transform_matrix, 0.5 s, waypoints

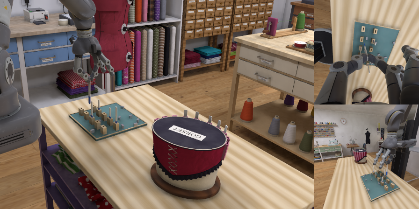R 553 307 987, 6 0 -100, 100 2 6, 0, tips 0 -9 175, 30 97 175, 0 10 177, -30 97 175. Base. Camera -201 -898 1520, 63 65 -42, 73 -68 4
matrix: -0.022 0.998 0.064 0.553 1.000 0.022 0.003 0.307 0.002 0.064 -0.998 0.987; gripper: 0.000; thumb: 0.000 -0.009 0.175; index: 0.030 0.097 0.175; middle: 0.000 0.010 0.177; ring: -0.030 0.097 0.175
base: 0.000 0.000 0.000

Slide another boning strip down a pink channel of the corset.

matrix: -0.266 0.963 0.044 0.571 0.964 0.266 0.004 0.188 -0.008 0.044 -0.999 1.023; thumb: 0.000 0.012 0.164; index: 0.030 0.095 0.176; middle: 0.000 -0.022 0.159; ring: -0.030 0.094 0.176
